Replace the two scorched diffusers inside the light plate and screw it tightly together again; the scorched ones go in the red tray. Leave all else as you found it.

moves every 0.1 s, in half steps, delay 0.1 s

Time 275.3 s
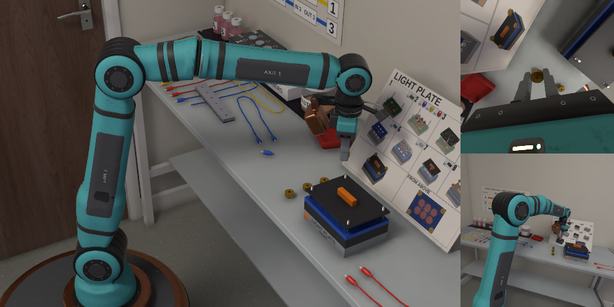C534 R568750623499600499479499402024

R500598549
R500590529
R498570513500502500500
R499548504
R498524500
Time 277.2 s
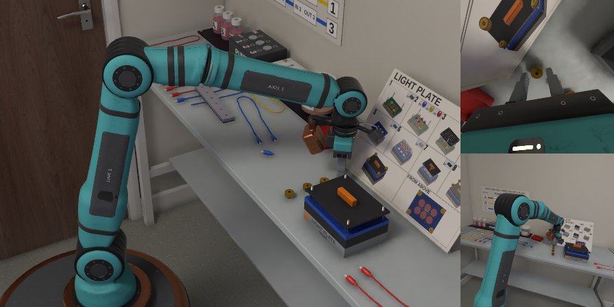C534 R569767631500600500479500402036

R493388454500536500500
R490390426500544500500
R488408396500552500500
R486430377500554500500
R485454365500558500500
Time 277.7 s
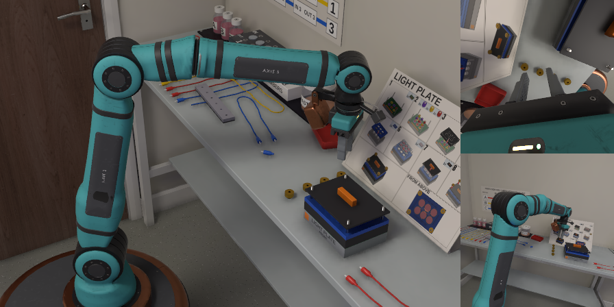C534 R567744616500600500449500414036

R483468361500558500500
R483478360498558501500
R484486368497554500500
R488500397497542500500
R490510431498530499500
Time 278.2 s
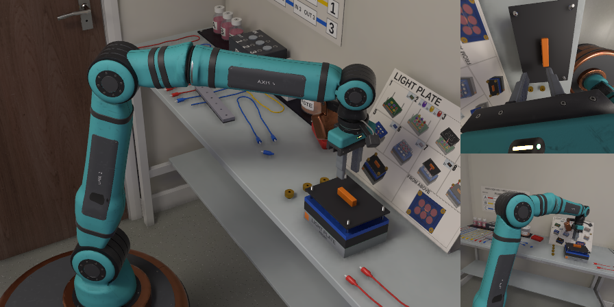C534 R564738584500600501417500445036

R494512468
R495506488
R496498498
hold
hold
R499514502
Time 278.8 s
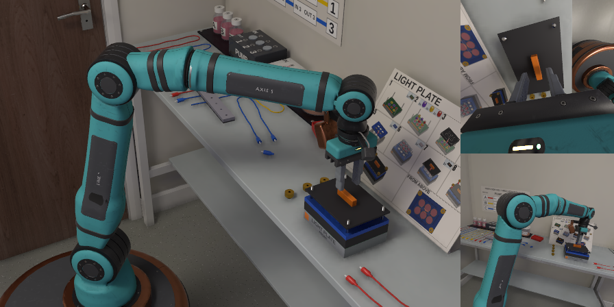C534 R564740578500600500412500453036

R499528502500502500500
R497538501
R497536501
R497532501
R497526501
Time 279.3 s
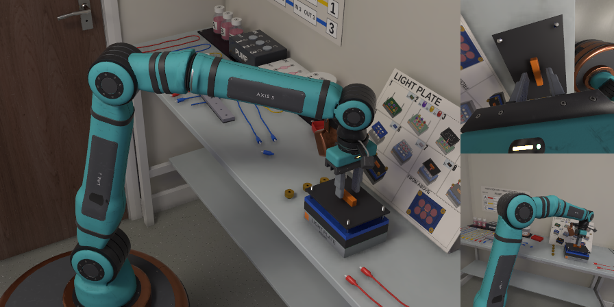C534 R564746578500600500411500454036

R497514501
hold
hold
R497496501500500500464
hold
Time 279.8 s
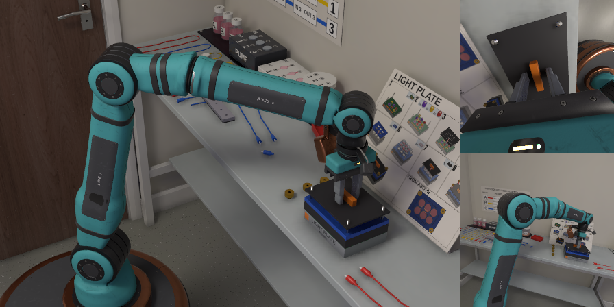C534 R564750578500600500411500454036

R497498501
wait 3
R497488501
R497478501
R497466501
R498460504498502499500
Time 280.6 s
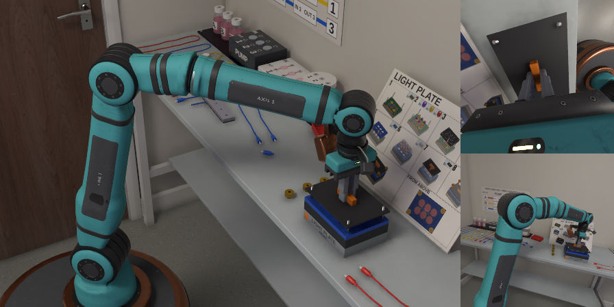C534 R564748578500600500411500454013

R493448514500518500500
R486440531500536500500
R476450564500552500500
R465474594500558500500
R460502615500562500500
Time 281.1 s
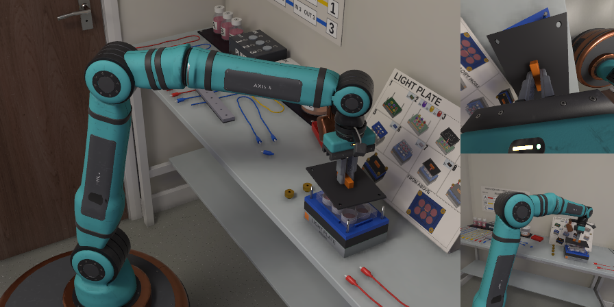C534 R562738583500600500404500472013

R457516618500562500500
R457526619500562500500
R458528617502562500500
R457530618502562500500
R456530616502560498500
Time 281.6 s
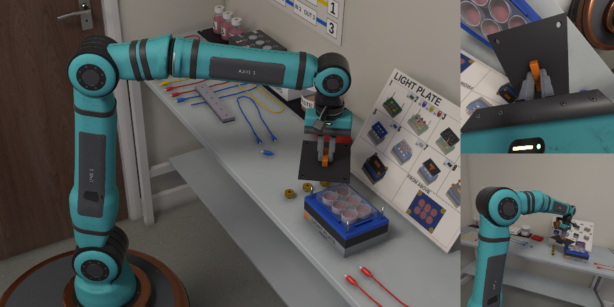C534 R553742610499600499402500521013

R458540615502560499500
R458550608502560499500
R465570597502564499500
R470582582500564500500
R479590558500564500500
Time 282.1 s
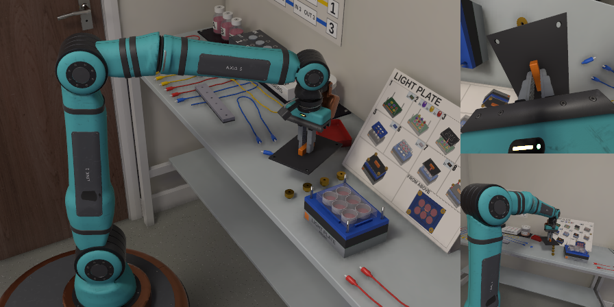C534 R544752635500600499424500565013

R486586533501556499500
R492570514501536498500
R495546504501516498500
R497524501
hold
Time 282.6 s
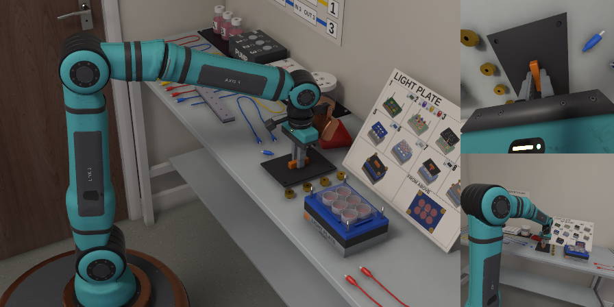C534 R541770643500600500453500588013

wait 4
R500498500
hold
hold
R498498499
hold
hold
R498498499500500500522
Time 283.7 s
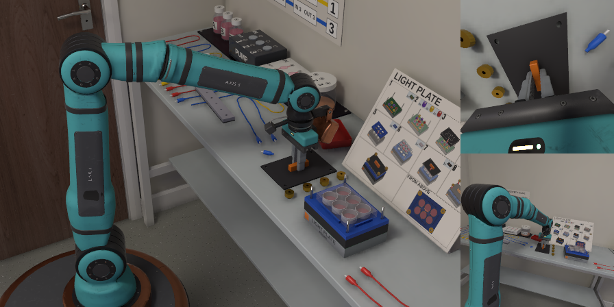C534 R541772643500600500453500588013

hold
hold
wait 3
R497472501500500500540
R499444497500504500540
R503414486500520500540
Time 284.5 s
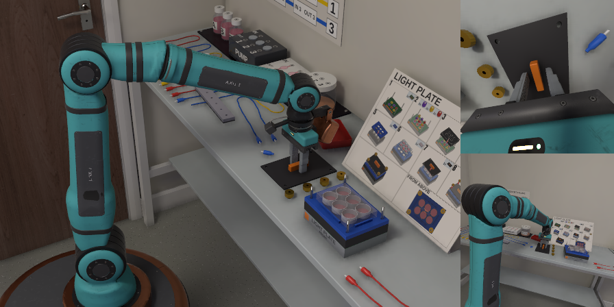C534 R541771643500600500453500588041

R509404469500540500540
R520408439500562500529
R529422408500574500500
R538442384499582502500
R542458375500582502500
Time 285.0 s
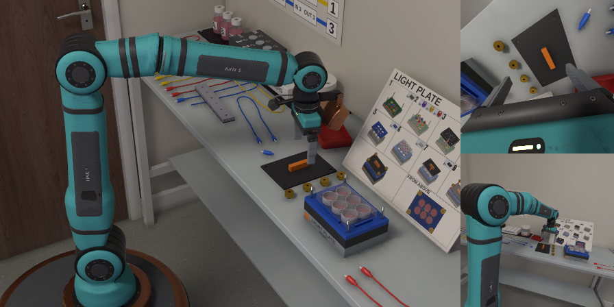C534 R545751633500600500486500599110

R545470370498584500500
R543474369498582500500
R543472368498582501500
R544474368498580501500
R543478371497578499500
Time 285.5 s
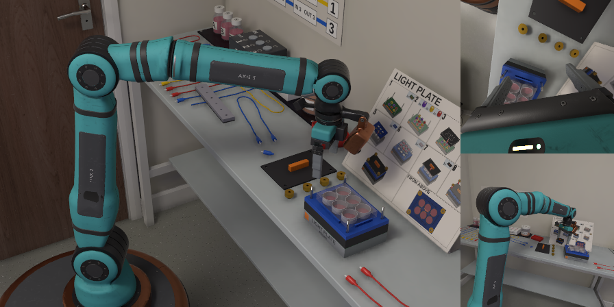C534 R555744604500600501551499586110

R539486381497572500500
R528498409497558500500
R519510441497540500500
R509510472498520499500
R502506488
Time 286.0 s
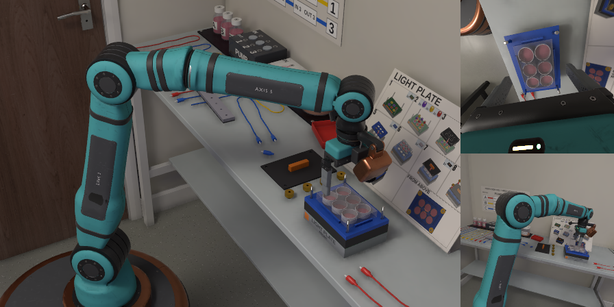C534 R563742579500600501587500550110

hold
R497498501
hold
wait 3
R496496503
hold
